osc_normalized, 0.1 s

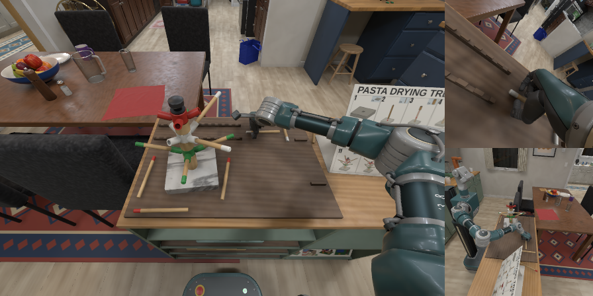R 652 -131 13, 0 0 -100, 100 2 0, 12, tips 17 28 106, 18 66 108, 6 43 74, -10 40 66, -21 39 60. Base. Head 0 50. Camera 131 -4 535, 64 0 -77, 0 -100 0

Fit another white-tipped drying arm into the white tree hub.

[0.002, 0.000, -0.002, 0.000, 0.000, 0.000, 0.76, 0.000, 0.000, 0.000, 0.000, 0.000, 0.000, 0.000, 0.000, 0.000, 0.000, 0.000, 0.000, 0.000, 0.000, 0.000, 0.000, 0.000, 0.000, 0.000, 0.000]
